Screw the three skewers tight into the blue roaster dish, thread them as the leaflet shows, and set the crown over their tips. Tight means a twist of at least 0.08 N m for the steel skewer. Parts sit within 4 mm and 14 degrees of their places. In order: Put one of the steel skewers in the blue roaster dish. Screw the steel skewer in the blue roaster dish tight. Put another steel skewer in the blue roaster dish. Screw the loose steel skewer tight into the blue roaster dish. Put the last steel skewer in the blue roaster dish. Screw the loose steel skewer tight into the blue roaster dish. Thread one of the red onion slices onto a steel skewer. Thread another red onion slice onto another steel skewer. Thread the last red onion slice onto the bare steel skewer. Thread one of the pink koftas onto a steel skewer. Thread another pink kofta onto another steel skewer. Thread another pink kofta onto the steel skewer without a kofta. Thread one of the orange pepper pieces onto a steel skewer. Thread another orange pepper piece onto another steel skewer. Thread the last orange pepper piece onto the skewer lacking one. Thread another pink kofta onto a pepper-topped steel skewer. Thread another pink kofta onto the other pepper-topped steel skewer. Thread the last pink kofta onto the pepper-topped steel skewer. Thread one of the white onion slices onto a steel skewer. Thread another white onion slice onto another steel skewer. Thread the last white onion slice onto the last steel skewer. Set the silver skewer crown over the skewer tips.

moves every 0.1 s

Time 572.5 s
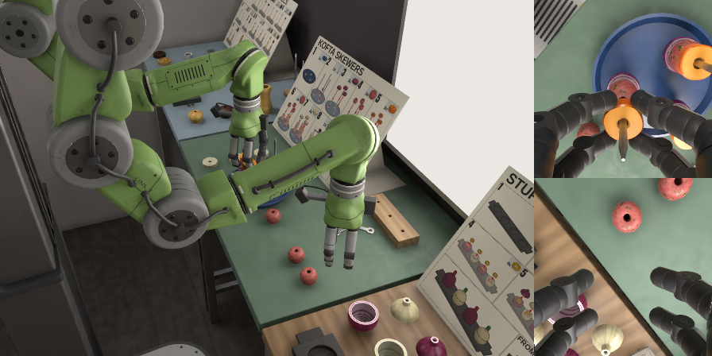C536 R530672427500600500527500596041t518471646i518529646m482529646r482471646e459621397 L486666497501600500541500591010t519513646i518487645m482487646r482513646e410613483

R460516539501527500500t500504500i500496500m500496500r500504500 L499454519t500507500i500494500m500493500r500506500
R462515537501526500500i500495499m500495499r500505499 L499466537t500512500i500486500m500485500r500513500
R470512530501520500500i500498500m500499500r500502500 L498480552t500516501i500482501m500480499r500517501
R478509522501514500500t500502500i500497500m500498500r500503500 L498490560t499516501i500482501m500482500r500518501
R488505512501508501500t500506499i500493499m500493499r500507499 L496495563m500489501
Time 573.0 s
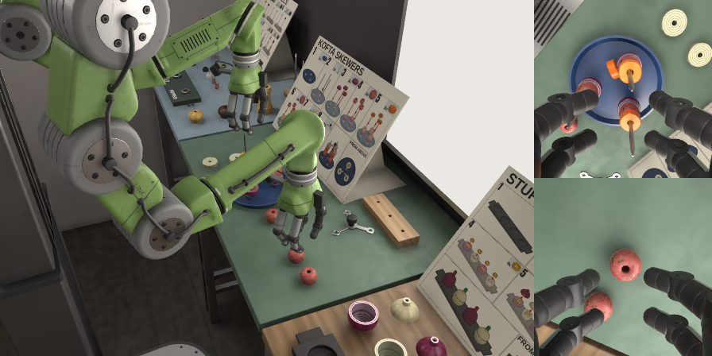C536 R512679444501600499562500578033t518475646i518524646m482525646r482476646e453624395 L486651517501600499541501591044t519530646i518470646m482468646r482529646e417606486

Rt500501500i500498500m500499500r500502500 L494495564
Rt500499501i500502501m500501501r500498501 L487495562t500502500
Rt500497501r500496501 L479495559m500501500
L470495554e503490516
L465495548
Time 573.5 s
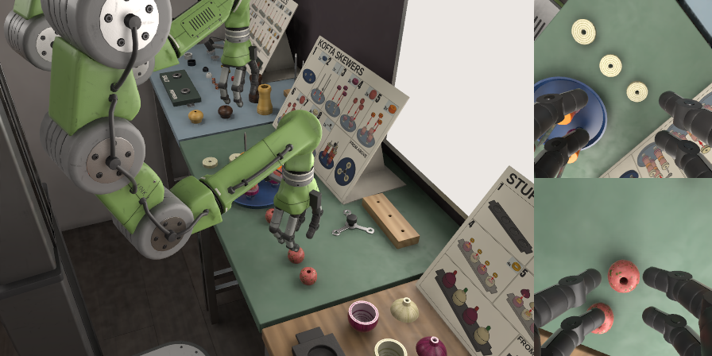C536 R512680445500600500564500577032t518476647i518524647m482524647r482476647e453624395 L478649548500600499541501591055t518536647i518464646m482464647r482536647e423602496

Ri500501500 L467496536
L475497524
L487498512
L495499503
hold
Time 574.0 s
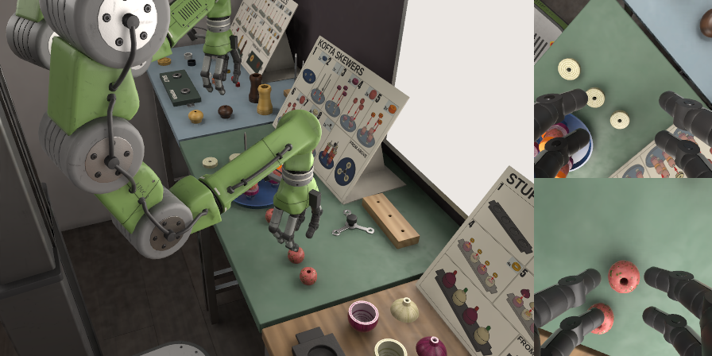C536 R511680445500600500564500577033t518475647i518525647m482524647r482476647e453624395 L467648560501600499541500591055t518536647i518464646m482464647r482536647e422600499

hold
hold
hold
hold
L500499499
hold
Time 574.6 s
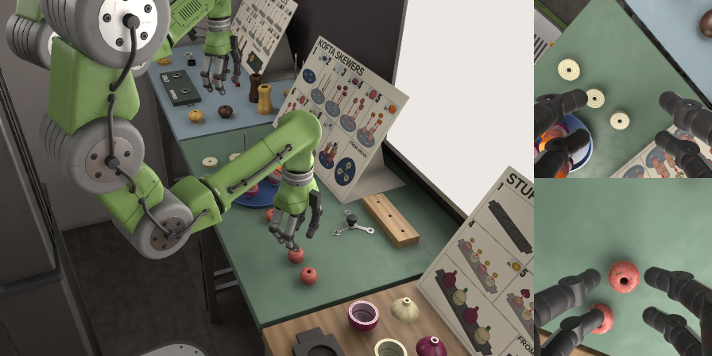C536 R511680445500600500564500577033t518475647i518525647m482524647r482476647e453624395 L467648560500600500541500591055t518536647i518464646m482464647r482536647e422600499

hold
hold
R500509498
R501519498
R501523498
R501521499501500499500
